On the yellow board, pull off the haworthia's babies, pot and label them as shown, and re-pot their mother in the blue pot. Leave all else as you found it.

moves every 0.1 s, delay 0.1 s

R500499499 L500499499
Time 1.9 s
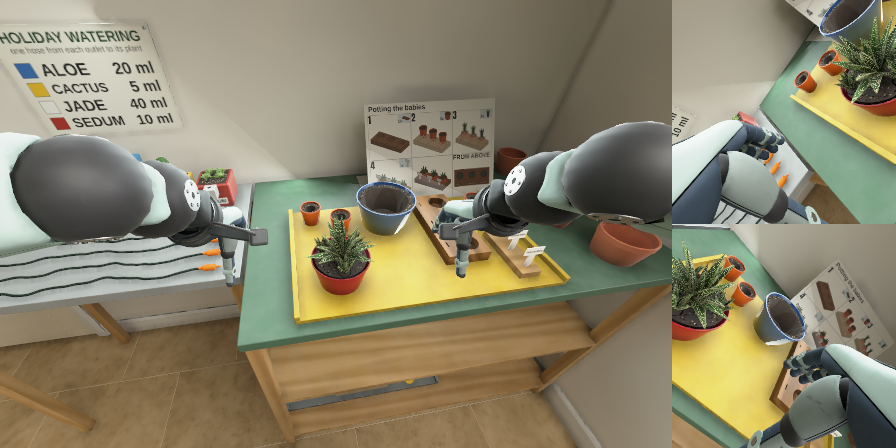C540 R543579330500600500495500600081t513490603i518589604m503590605r489590602e596527264 L458579326500600500504500400081t513510603i518411604m503411605r489410602e407520262

R500496499 L500497499
R500490499e499491501 L500490499e500491501
R499482499e500482501 L500482499e500482501
R499479498e500478502 L500478498e500478501
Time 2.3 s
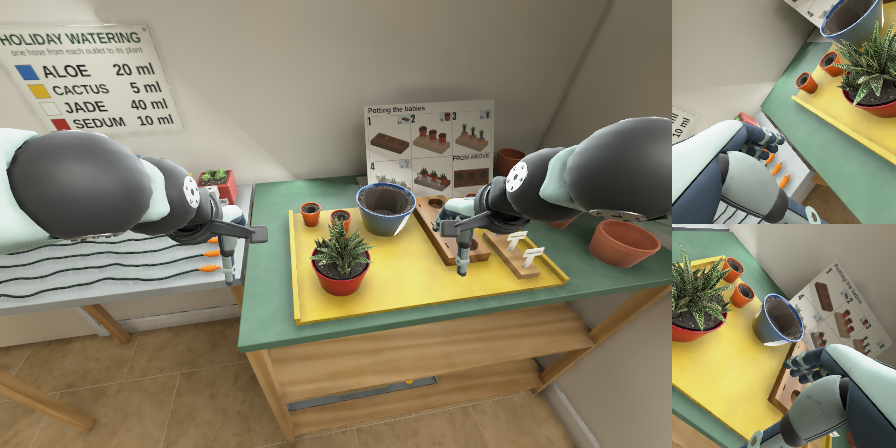C540 R543578330499600500495500600081t513490603i518589604m503590605r489590602e596528264 L458579326500600500504500400081t513510603i518411604m503411605r489410602e407521261

R500482498e500481502 L499482498e500481502
R500489499e500488501 L499489499e500489502
hold
hold
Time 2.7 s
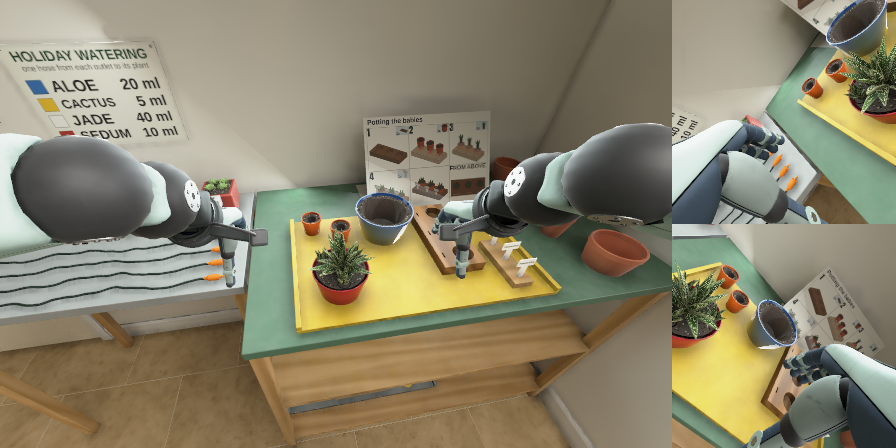C540 R543579330500600500495500600081t513490603i518589604m503590605r489590602e596527264 L458580326500600500504500400081t513510603i518411604m503411605r489410602e407520262

L500499499
hold
hold
B501496502
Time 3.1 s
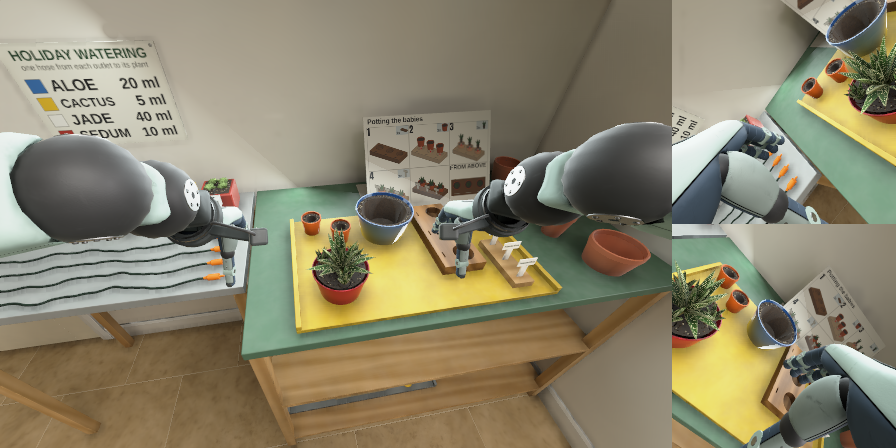C540 R543579330500600500495500600081t513490603i518589604m503590605r489590602e596527264 L458579326500600500504500400081t513510603i518411604m503411605r489410602e407520262

R500499499 B504486506
B507473512
B511460518
B514450522
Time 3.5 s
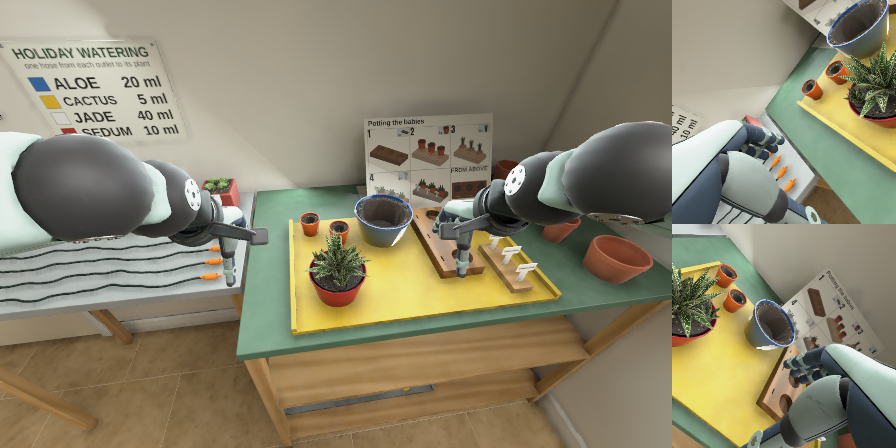C540 R544578330500600500495500600081t513490603i518589604m503590605r489590602e596527263 L459579326501600500504500400081t513510603i518411604m503411605r489410602e408520262

B516443525
B517441527
B517442526
B515448524
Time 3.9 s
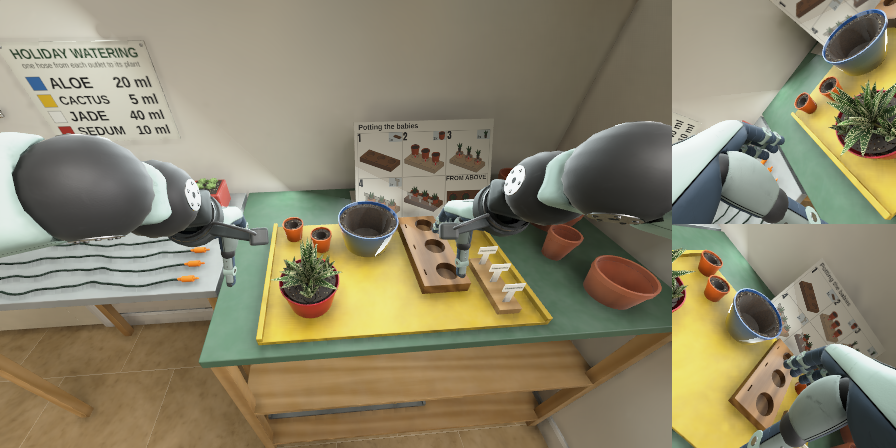C540 R543579330499600500495500600081t513490603i518589604m503590605r489590602e592527262 L458579326500600500504500400081t513510603i518411604m503411605r489410602e404520262

B512456520
B509466515
B506479509
hold
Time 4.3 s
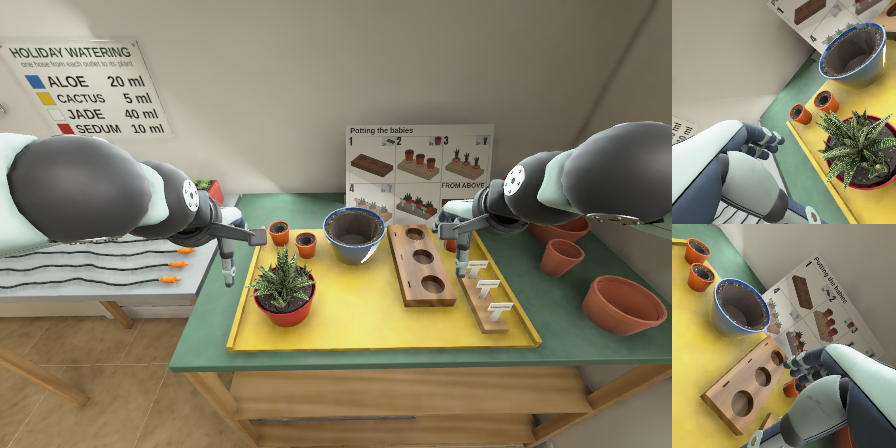C540 R543579330499600500495500600081t513490603i518589604m503590605r489590602e593527263 L458579326500600500504500400081t513510603i518411604m503411605r489410602e405520261

hold
hold
hold
hold
